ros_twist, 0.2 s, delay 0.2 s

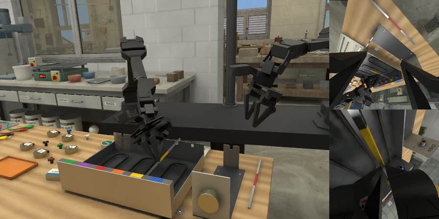R 588 -170 889, 64 35 -68, 14 82 56, 5. L 488 93 990, 11 -35 -93, 96 28 1, 66. Camera 1230 69 1239, -91 -29 -28, -29 96 -5

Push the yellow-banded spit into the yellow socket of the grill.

right_twist: {linear: {x: 0.000, y: 0.000, z: -0.002}, angular: {x: -0.02, y: -0.01, z: 0.02}}
right_gripper: {position: 0.001}
left_twist: {linear: {x: -0.002, y: -0.001, z: 0.000}, angular: {x: 0.00, y: 0.00, z: 0.00}}
left_gripper: {position: 0.066}
